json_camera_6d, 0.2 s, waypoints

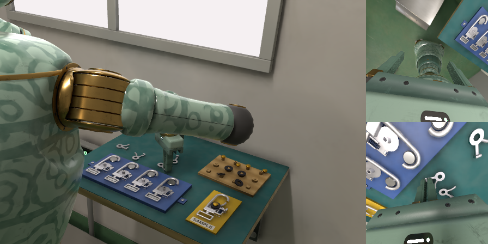R -49 140 1134, -6 91 42, -45 -40 80, 5. L -440 -16 987, -6 91 42, 98 14 -16, 110. Camera 629, 6 -90 -42
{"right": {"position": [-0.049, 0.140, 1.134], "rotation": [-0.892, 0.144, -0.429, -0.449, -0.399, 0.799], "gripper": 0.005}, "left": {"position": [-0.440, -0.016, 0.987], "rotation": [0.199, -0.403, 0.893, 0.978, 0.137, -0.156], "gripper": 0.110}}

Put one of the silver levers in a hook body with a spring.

{"right": {"position": [-0.049, 0.137, 1.133], "rotation": [-0.892, 0.144, -0.429, -0.449, -0.400, 0.799], "gripper": 0.000}, "left": {"position": [-0.440, -0.016, 0.987], "rotation": [0.199, -0.403, 0.893, 0.978, 0.137, -0.156], "gripper": 0.110}}
